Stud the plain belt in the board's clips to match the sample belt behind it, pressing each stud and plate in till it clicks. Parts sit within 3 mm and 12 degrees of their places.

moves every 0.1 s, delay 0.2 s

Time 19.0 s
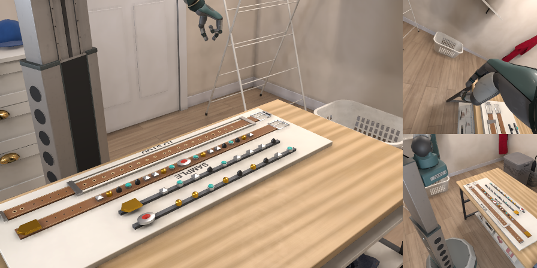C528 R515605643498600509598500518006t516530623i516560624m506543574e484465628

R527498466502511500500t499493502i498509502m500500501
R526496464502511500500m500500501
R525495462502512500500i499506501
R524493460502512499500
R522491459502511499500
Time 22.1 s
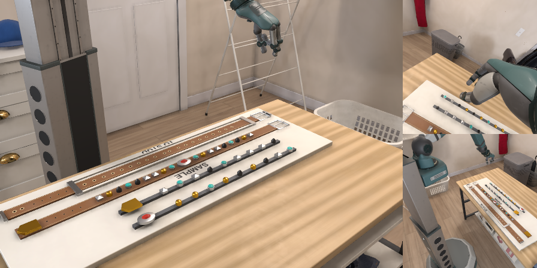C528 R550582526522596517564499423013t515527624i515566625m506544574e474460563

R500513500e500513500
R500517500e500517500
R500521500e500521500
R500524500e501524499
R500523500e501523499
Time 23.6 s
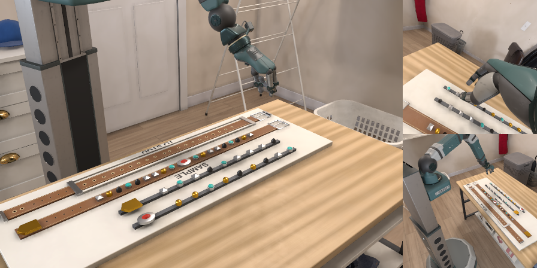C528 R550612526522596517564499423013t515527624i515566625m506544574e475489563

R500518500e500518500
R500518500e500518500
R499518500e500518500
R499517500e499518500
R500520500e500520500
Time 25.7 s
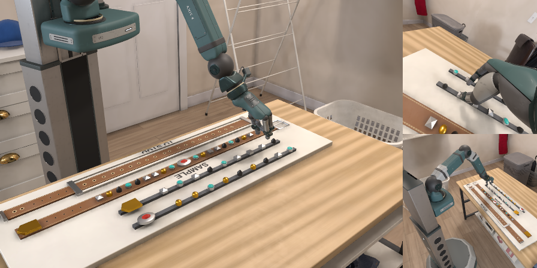C528 R550645526522596516564499423013t515527624i515566625m506544574e474524563

R500530501
R500526501
R500512500
R499504500
hold
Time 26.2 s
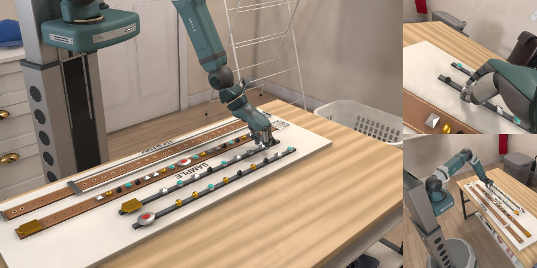C528 R550655527521596517564499423013t515527624i515566625m506544574e476531562

hold
Rt500506500i500496500
hold
Rt500506500i500495500
Rt500505500i500495500
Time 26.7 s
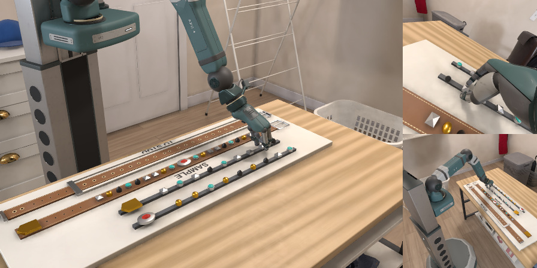C528 R550655526522596517564499423009t515529625i515564625m506544574e476532562

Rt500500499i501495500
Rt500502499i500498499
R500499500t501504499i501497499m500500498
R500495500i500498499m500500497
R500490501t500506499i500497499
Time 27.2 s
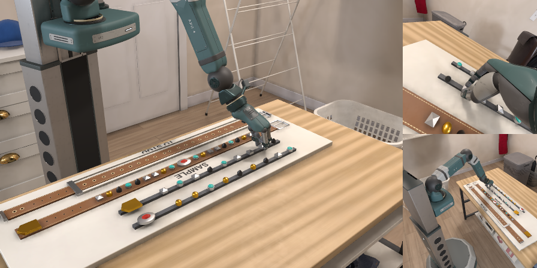C528 R550655526522596517564499423005t515532624i516560625m506544574e476532562

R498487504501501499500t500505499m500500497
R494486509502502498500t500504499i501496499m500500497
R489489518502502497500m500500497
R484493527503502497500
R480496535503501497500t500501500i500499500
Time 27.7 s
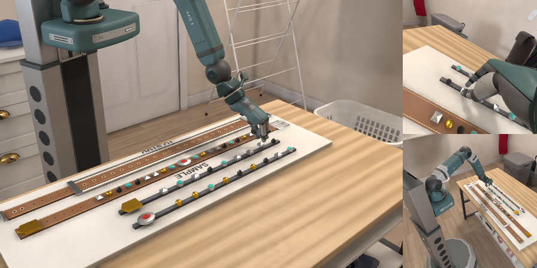C528 R547649531525595518562499421000t515536624i516557625m506544569e475524564

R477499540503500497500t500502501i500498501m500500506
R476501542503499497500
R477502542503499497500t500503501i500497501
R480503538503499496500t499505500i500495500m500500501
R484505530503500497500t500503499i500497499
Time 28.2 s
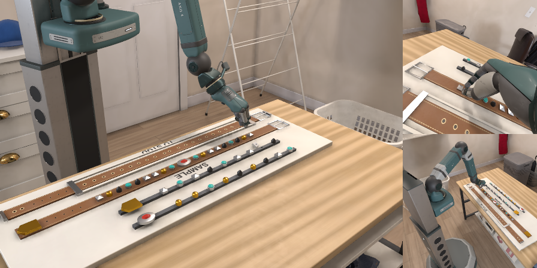C528 R536648549530593522561499421000t515538625i516556626m506544574e475517570

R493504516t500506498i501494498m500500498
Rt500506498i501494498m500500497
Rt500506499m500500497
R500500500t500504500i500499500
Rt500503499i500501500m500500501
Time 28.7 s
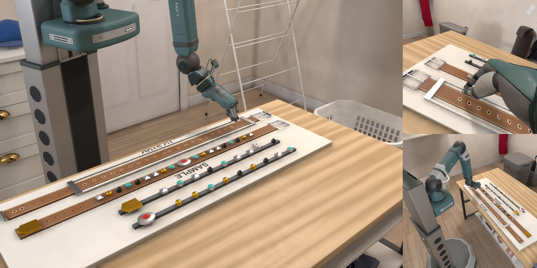C528 R530649559533591525561499421000t515540625i517550625m506544572e476517574

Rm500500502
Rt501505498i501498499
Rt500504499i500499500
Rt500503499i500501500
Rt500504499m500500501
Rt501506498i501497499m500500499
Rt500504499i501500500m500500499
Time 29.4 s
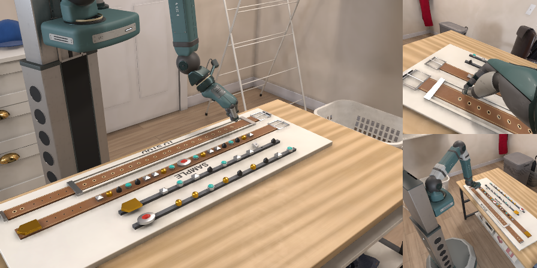C528 R530649559533591525561499421000t515539625i517551625m506544573e476517574

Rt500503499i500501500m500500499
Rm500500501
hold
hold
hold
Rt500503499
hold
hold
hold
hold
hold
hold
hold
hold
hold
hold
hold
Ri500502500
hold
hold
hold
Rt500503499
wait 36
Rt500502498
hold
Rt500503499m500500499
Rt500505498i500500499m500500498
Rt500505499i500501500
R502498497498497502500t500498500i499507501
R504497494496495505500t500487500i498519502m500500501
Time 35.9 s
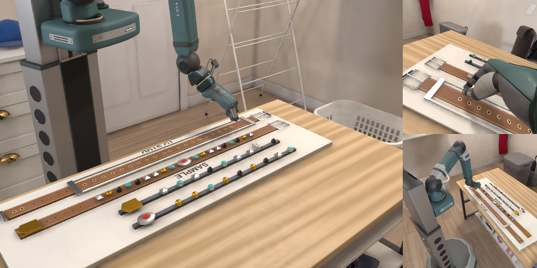C528 R530649559533591525561499421000t514538624i518550625m506544573e476517574

R508496488494493506500t500481500i498525502m500500503
R512496483493491507500i499520499
R514498479493491508500t500491500i499510498
R515499476492490508500
R515499474492490508500t501500500i499500500
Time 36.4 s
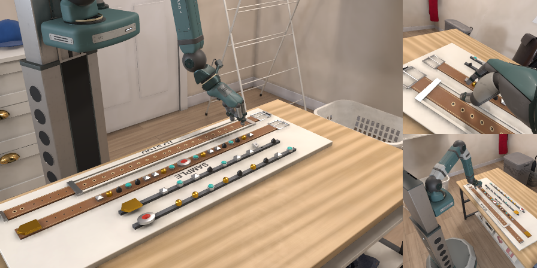C528 R533648554523595520569499428019t514523624i516571627m506544574e475515573

R514499474492489507500i500499500
R514499475491489506500
R514500475491488506500t500501500
R515500475490488505500i500499500
R514501476490488505500i500499500
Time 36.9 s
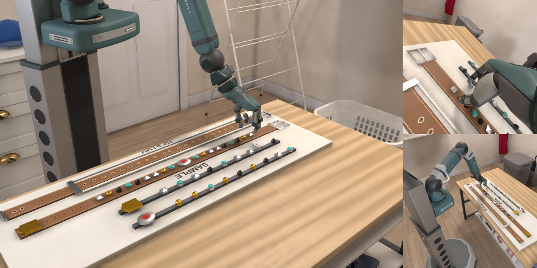C528 R541648541506600508582499443023t515521624i515573626m506544575e475519569

R513502478490488505500t500501500
R510504482490488504500i500499500
R507505488491489503500
R504508494494492502500
R502512498497496501500
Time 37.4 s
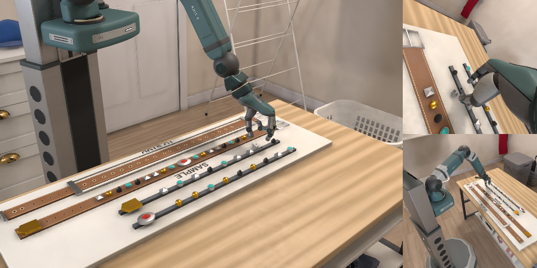C528 R548649528497599489594499465021t515522624i515572626m506544575e476526565

R500515500
R500511500
R500506500
R500503501
R500503501
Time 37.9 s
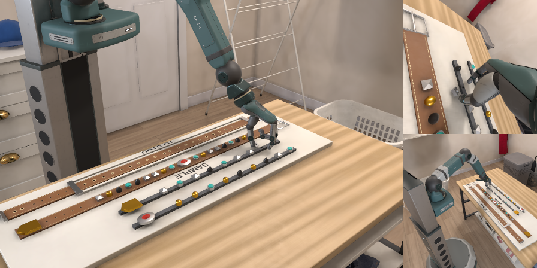C528 R549655526495599483596500472021t515522624i515572626m506544575e477531565

R500502502
R501500503500499500500
R501499503
R501499503
R501499503
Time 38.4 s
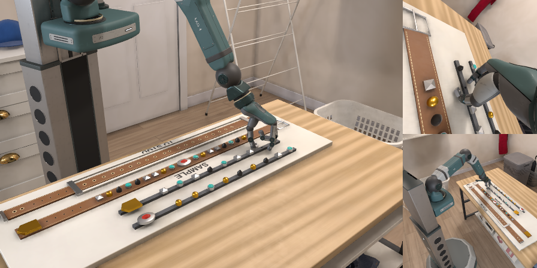C528 R550656527496599483596500472021t515522624i515572626m506544575e478532565

hold
R501500502500499500500
R501499502
R500497502
R500493501
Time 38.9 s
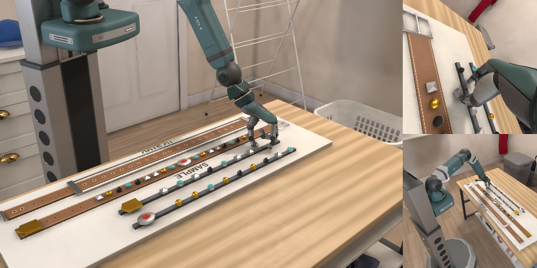C528 R550656528496598483596500474021t515522624i515572626m506544575e478532566

R500490500
R500488500
hold
R500498500
hold
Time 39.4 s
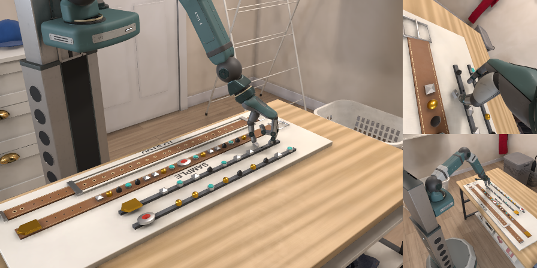C528 R550651529496599483596499474021t515522624i515572626m506544575e477528566

hold
R500498499
R499493498
R498490498
R498497497500501499500
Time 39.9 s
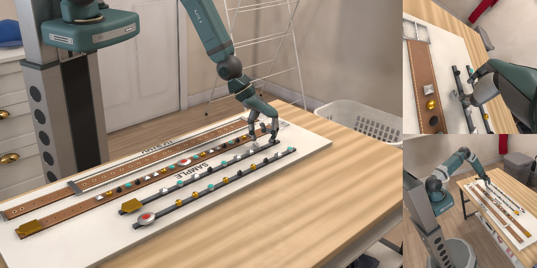C528 R550650528496598483596499474021t515522624i515572626m506544575e477527566

R498507497
R499515498
R500518499
R500513500
R500507500
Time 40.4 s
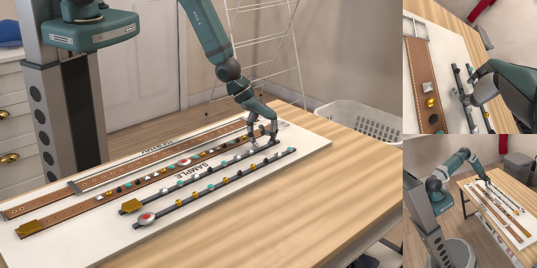C528 R550653527496598483596499473021t515522624i515572626m506544575e477529565

R500503500
R500503500
R500502501
R501500501
R501499502
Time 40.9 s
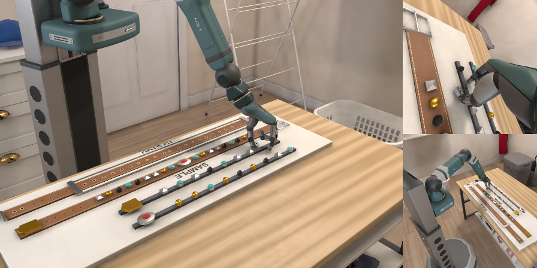C528 R550656527496598483596499473021t515522624i515572626m506544575e478532565

R500499502
R499498502500499500500
R499498502
R500498502
R500499502
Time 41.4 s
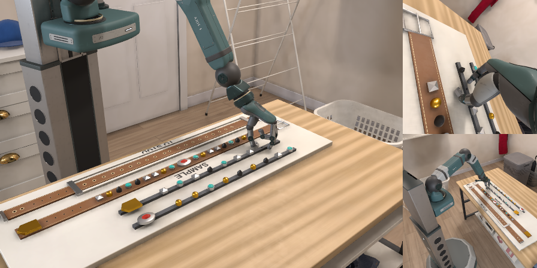C528 R550656528497598483596499473021t515522624i515572626m506544575e478532565

R500499502
R500499502
R500499502
R500498502500499500500
R500496501
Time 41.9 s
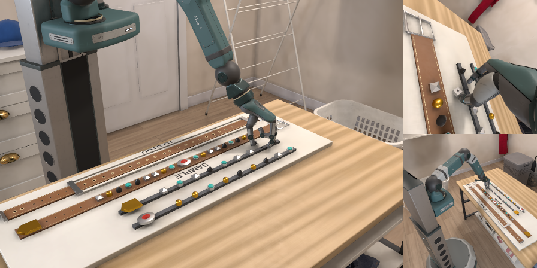C528 R550655530497599483596499473021t515522624i515572626m506544575e478531566

R500494501
R500491500
R500489500
R499492500
hold
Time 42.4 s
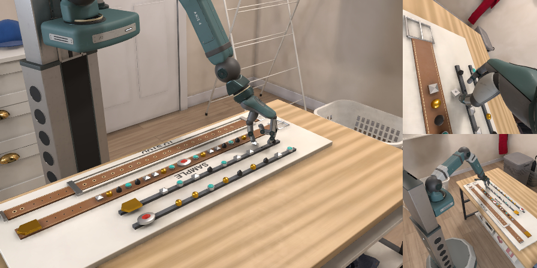C528 R550652530497598483597499474021t515522624i515572626m506544575e478529566

R500500500
hold
hold
hold
R500495499t500496501i500503500
R499491498
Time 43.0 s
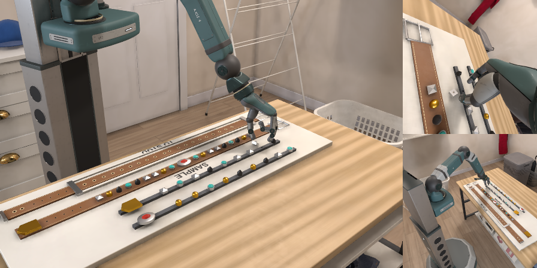C528 R550651530497598483597499474021t515522624i515572626m506544575e477527567

R499498497500501500500t500497500
R500508497
R500515498
R500517500
R500512500500500500500
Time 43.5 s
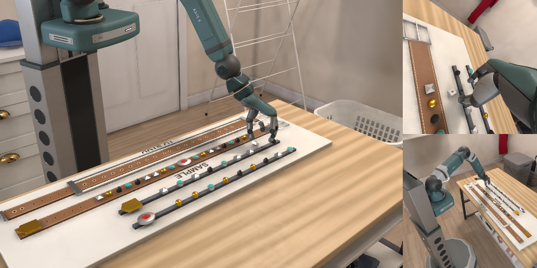C528 R549652529496598483596499473026t515518624i515575626m506544575e477528566

R500507500
R500504500
R501503501
R502502502
R502500502500499500500
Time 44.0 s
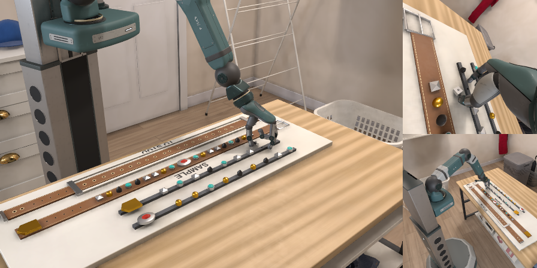C528 R549656529496599483596499473026t515518624i515575626m506544575e478532566

R502499502
R503498502
R503497503500499500500
R502497503
R502497503
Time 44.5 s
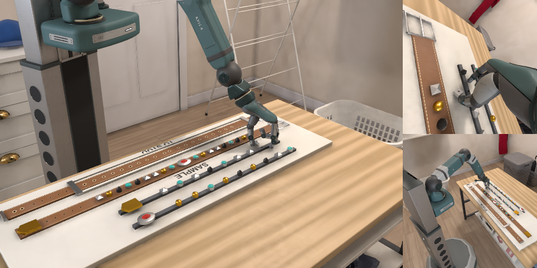C528 R551656530497598483597499474026t515518624i515575626m506544575e479532566

R503497503
R503497502500499500500
R502497502
R503498503
R503498503
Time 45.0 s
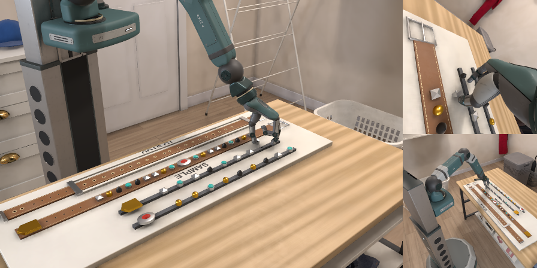C528 R552654532497598483597499476026t515518624i515575626m506544575e479531567

R503499503500499500500
R503500503
R504500504500499500500
R504499504
R504500504500499500500
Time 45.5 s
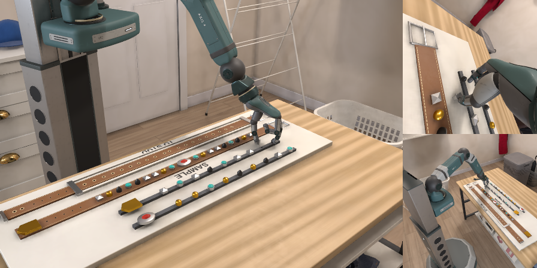C528 R554654534497598483597499477026t515518624i515575626m506544575e479531568

R504500504
R504500504500499500500t501501500
R505500504
R503498502
R500495501
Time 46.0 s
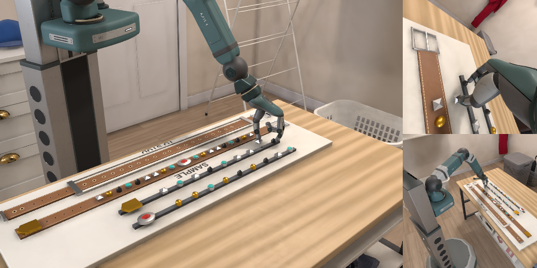C528 R556653536497598483598499479026t515518624i515575626m506544575e480531570

R500490500
R500488500
R500492500
hold
hold
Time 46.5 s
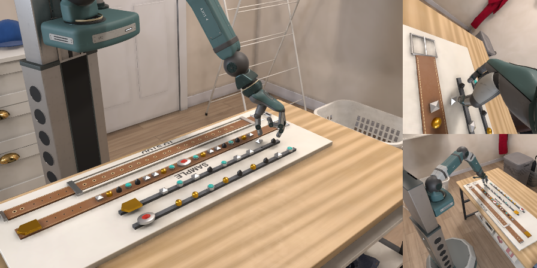C528 R556649536497599483598499479026t515518624i515575626m506544575e479528570

hold
R499499500502503499500t500505500i500495500
R498498499505507499500
R497497499507510498500i500494500
R496497500508512497500t500504500i500495500
R494498500509513497500t500504500
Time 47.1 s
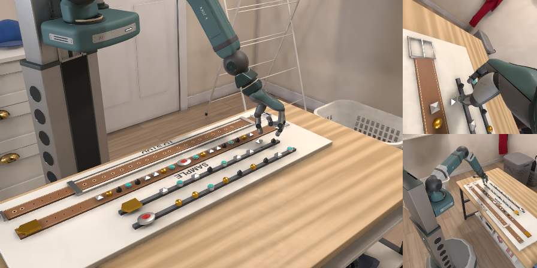C528 R556649536498599488596499472020t515522624i515571626m506544575e479527570

R493499500509513496500t500499500i500498500
R493500500508513495500t500503500i500495499m500500498
R493500500508513495500t500502500i499500500m499500500
R492501501508513495500t500504499i500497499m500500499
R492502500508513494500t500501500i500502500m500500501
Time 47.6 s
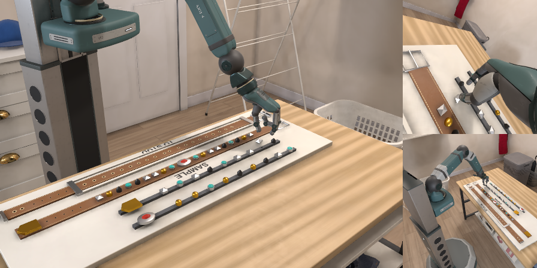C528 R553648536503600503587498451015t515524624i516566626m507544574e478525569

R493504500508513494500
R494505500507512494500
R495505500506510495500
R496505500504507496500
R498504500502504498500
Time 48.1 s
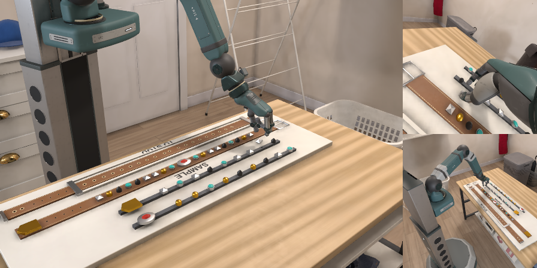C528 R550649537516597515573499431013t516527624i516566625m506544574e477524568

R500503500
R500501500500500500500
R500500500
hold
hold
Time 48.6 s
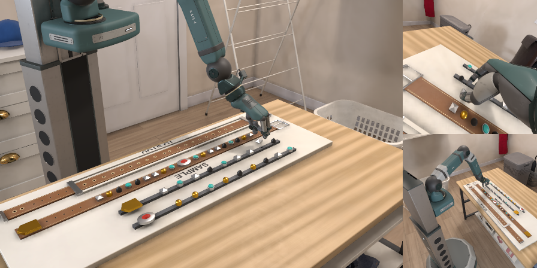C528 R549651537521596518568499426013t516527624i516566625m506544574e477526567

R500506500
R500512500
R500512500
R500508500
R500503500
hold
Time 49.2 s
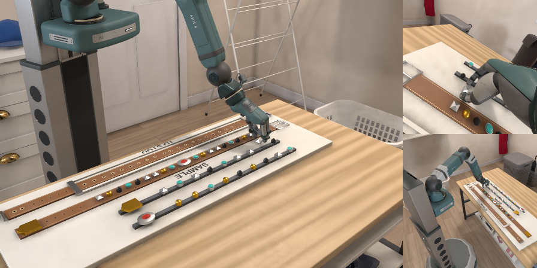C528 R549655537521596518568499426013t516527624i516566625m506544574e478529567

Rt500505500i500496500
hold
Ri500496500
Rt499504500i500496500
Rt499504500i500496500
